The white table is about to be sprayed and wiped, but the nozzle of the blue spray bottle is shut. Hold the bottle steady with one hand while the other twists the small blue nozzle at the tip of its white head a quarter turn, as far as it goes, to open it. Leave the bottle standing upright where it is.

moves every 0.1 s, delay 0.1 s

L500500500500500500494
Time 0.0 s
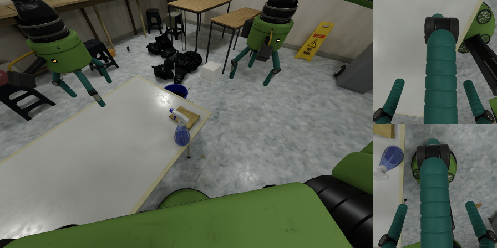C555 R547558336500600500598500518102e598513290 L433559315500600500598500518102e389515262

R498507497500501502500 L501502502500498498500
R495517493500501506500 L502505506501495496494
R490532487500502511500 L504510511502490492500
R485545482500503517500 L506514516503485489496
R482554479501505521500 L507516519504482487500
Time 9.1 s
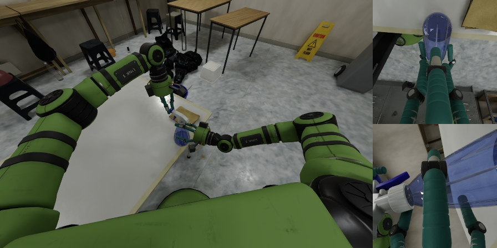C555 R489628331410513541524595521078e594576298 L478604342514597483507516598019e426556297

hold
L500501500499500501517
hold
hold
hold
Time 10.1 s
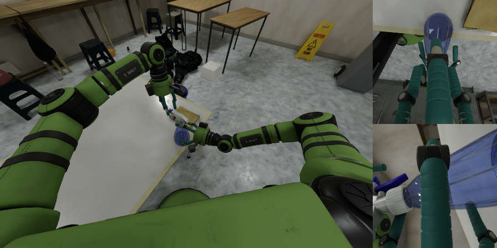C555 R489628331410514541524595520101e594577298 L477604342514597482507517598051e427556297

R515495490 L493466496
R529497485 L492462492500500500530e487474498
R545500478 L491463487e484474496
R556500474e536481470 L490466482500500500516e480473494
R559500471e537479467 L491473478e478480493
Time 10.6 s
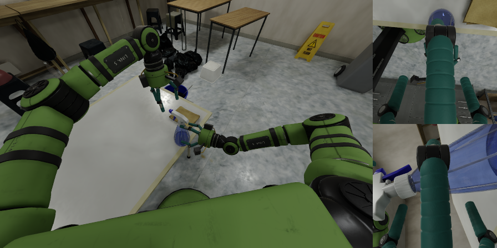C555 R496627327410514541525595520101e600574294 L475592340514597482507517598094e424549297

R555499473e533480466 L491478477e478482493
R539499481 L494487482e486488495
L496493490
R508500496
hold
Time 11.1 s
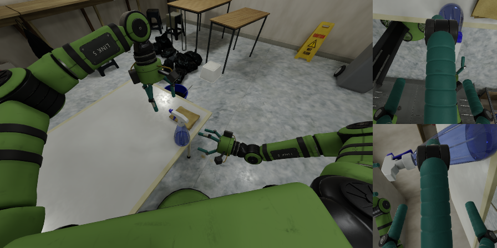C555 R515627318410514541524595520101e612567283 L472583333514598483507517598099e416542294

hold
hold
L500500499
hold
hold
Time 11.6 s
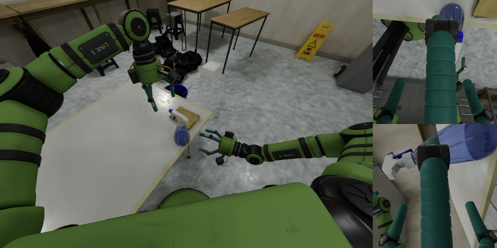C555 R515627318410514541524595520101e612567282 L472583332514597482507517598100e416542294

hold
hold
hold
hold
hold
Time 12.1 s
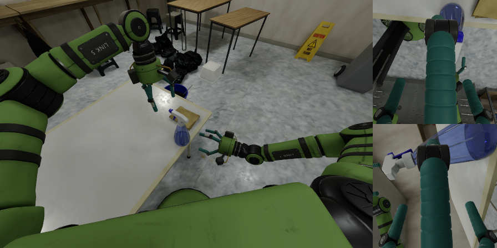C555 R515627318410514541524595520101e612567282 L472583332514597482507517598100e416542294

hold
hold
hold
hold
hold
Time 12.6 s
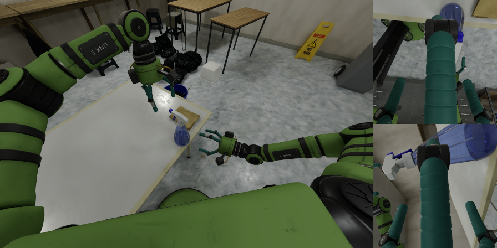C555 R515627318410514541524595520101e612567282 L472583332514597482507517598100e416542294

done
